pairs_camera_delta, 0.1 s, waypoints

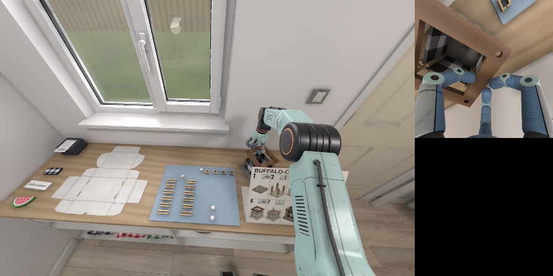R 291 67 852, -1 71 70, -37 -66 66, 23, tips 0 -25 133, 11 12 129, -11 12 129. Base. Camera 790, 0 -73 -69

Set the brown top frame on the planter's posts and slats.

position x=+0 y=+6 z=+3 rotation rx=+0.0 ry=+0.0 rz=+0.0 grip=-14 thumb thumb_x=+0 thumb_y=+12 thumb_z=-7 index index_x=+0 index_y=-9 index_z=-2 middle middle_x=+1 middle_y=-9 middle_z=-3 | base forward=+0 left=+0 turn_left=+0.0
